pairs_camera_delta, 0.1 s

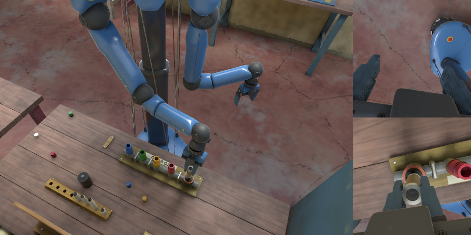R 61 234 1063, -15 77 62, -88 -39 27, 26. L 383 -97 1351, -3 62 79, -94 24 -22, 94. Base. Camera 1135, 3 -61 -79

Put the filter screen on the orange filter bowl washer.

R: position x=+0 y=+3 z=+3 grip=-3 | L: position x=-1 y=+0 z=+0 | base forward=+0 left=+0 turn_left=+0.0
